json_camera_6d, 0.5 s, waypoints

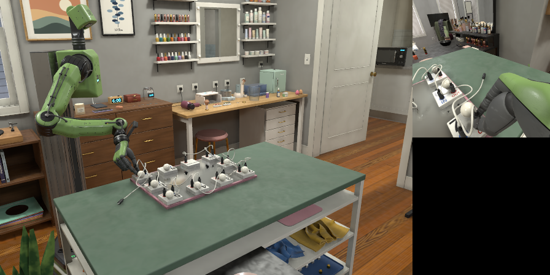R -294 137 1362, 59 80 6, -34 31 -89, 0, tips 15 35 124, 16 55 126, 7 45 63, -10 43 56. Base. Camera 1415, -2 -96 -29
{"arm": {"position": [-0.294, 0.137, 1.362], "rotation": [0.733, -0.507, -0.454, -0.336, 0.311, -0.889], "gripper": 0.000, "thumb": [0.015, 0.035, 0.124], "index": [0.016, 0.055, 0.126], "middle": [0.007, 0.045, 0.063], "ring": [-0.010, 0.043, 0.056]}, "base": [0.000, 0.000, 0.000]}

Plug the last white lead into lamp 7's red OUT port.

{"arm": {"position": [-0.294, 0.144, 1.361], "rotation": [0.741, -0.505, -0.442, -0.318, 0.315, -0.894], "gripper": 0.000, "thumb": [0.017, 0.054, 0.117], "index": [0.020, 0.035, 0.118], "middle": [0.007, 0.045, 0.063], "ring": [-0.010, 0.043, 0.056]}, "base": [0.000, 0.000, 0.000]}
